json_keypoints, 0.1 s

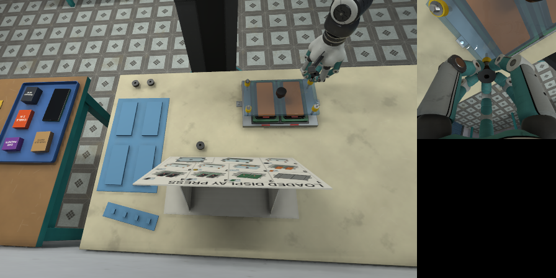R 420 396 97, 0 0 -100, -100 2 0, 23, tips 0 -19 146, 20 -7 146, 12 16 147, -11 16 147, -19 -7 146. Base. Camera 930 109 739, -39 -10 -92, -3 99 -10
{"arm": {"points": [420.2, 395.3, 217.1, 441.2, 395.2, 97.1, 398.3, 396.1, 97.2], "thumb": [0.0, -19.3, 146.3], "index": [19.7, -6.9, 146.2], "middle": [11.5, 16.1, 146.6], "ring": [-11.5, 15.6, 146.6], "little": [-18.9, -6.7, 146.1]}, "base": [0.0, 0.0, 0.000]}

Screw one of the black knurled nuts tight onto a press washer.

{"arm": {"points": [419.9, 395.1, 210.7, 433.5, 395.3, 90.6, 405.4, 395.9, 90.7], "thumb": [0.0, -9.7, 141.5], "index": [7.8, -4.0, 140.2], "middle": [3.6, 7.1, 140.6], "ring": [-3.4, 8.4, 141.4], "little": [-8.4, -5.7, 140.9]}}
